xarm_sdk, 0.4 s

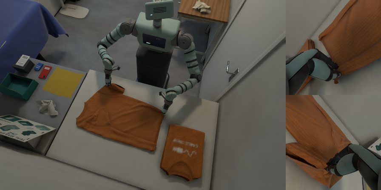R 490 -262 75, 4 1 -100, 100 7 4, 0, tips 12 32 105, 18 40 105, 4 41 105. L 573 233 32, -1 0 -100, -100 -1 1, 0, tips 13 -31 105, 19 -42 105, 2 -40 105. Base. Camera 1042 201 1315, -40 -12 -91, -31 95 1
right.set_servo_cartesian([489.7, -262.4, 75.1, 177.7, -0.3, 94.0])
right.set_gripper_position(0)
right.move_thumb(11.7, 32.4, 104.6)
right.move_index(18.5, 40.4, 105.0)
right.move_middle(3.9, 41.4, 104.7)
left.set_servo_cartesian([572.5, 232.6, 32.4, 179.3, 0.0, -89.5])
left.set_gripper_position(0)
left.move_thumb(13.1, -30.9, 105.1)
left.move_index(19.2, -42.0, 105.5)
left.move_middle(2.0, -39.8, 104.7)
base.move(0.0, 0.0, 0.0)

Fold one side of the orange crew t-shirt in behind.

right.set_servo_cartesian([515.6, -263.1, 99.8, 175.6, -0.2, 95.8])
right.set_gripper_position(6)
right.move_thumb(15.6, 54.9, 94.9)
right.move_index(15.4, 24.8, 97.1)
right.move_middle(4.4, 35.8, 101.8)
left.set_servo_cartesian([580.2, 233.3, 39.0, 178.2, -0.1, -89.4])
left.move_thumb(15.2, -55.8, 94.5)
left.move_index(15.5, -26.5, 97.9)
left.move_middle(3.6, -34.4, 101.8)
base.move(0.1, 0.0, 0.0)
